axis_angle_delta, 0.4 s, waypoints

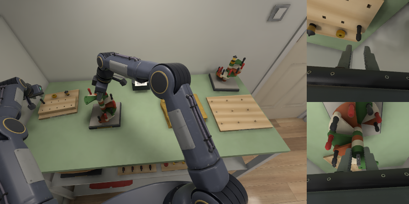R 617 105 175, 10 39 -92, -97 25 1, 25. L 783 462 105, 57 13 -81, -22 98 0, 25. Base. Head -15 49. Camera 49 -19 728, 63 -17 -76, -27 -96 0

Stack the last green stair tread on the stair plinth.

right position: 0.1 0.0 0.1; rotation: -0.28 -0.62 -0.73 0.7; gripper: 3.6
left position: -0.1 0.0 -1.5
base: 0.0 0.0 0.0
